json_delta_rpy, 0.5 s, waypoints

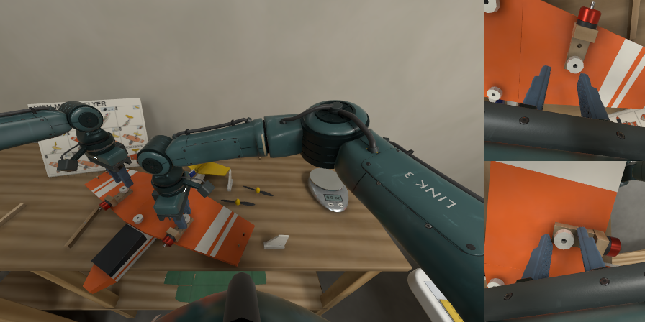R 374 154 100, 0 -1 -100, -100 -1 0, 34. L 481 364 134, 3 0 -100, 42 91 1, 36. Base. Head 0 38. Camera 116 0 495, 79 0 -62, 0 -100 0

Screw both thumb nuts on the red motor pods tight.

{"right": {"position": {"x": 0.1, "y": 1.1, "z": 0.1}, "rotation": {"roll": -0.2, "pitch": 1.2, "yaw": 44.8}}, "left": {"position": {"x": 0.2, "y": 16.5, "z": 0.7}, "rotation": {"roll": -0.5, "pitch": 0.2, "yaw": 50.9}}, "base": {"forward": 0.0, "left": -0.1, "turn_left": 0.0}}
